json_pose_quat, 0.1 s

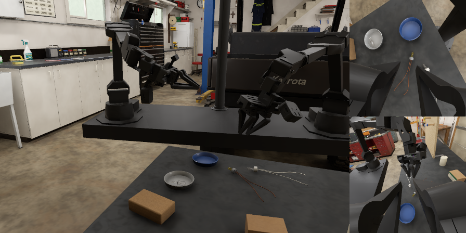R 435 -76 1067, 1 91 -41, 100 0 3, 21. L 447 78 942, -6 -37 -93, -63 73 -25, 29. Camera 1182 -5 1201, -94 -17 -29, -17 98 0
{"right": {"position": [0.435, -0.076, 1.067], "rotation": [0.375, -0.588, -0.600, -0.393], "gripper": 0.021}, "left": {"position": [0.447, 0.078, 0.942], "rotation": [0.093, 0.325, -0.926, 0.169], "gripper": 0.029}}

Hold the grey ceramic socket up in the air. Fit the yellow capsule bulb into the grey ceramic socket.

{"done": true}
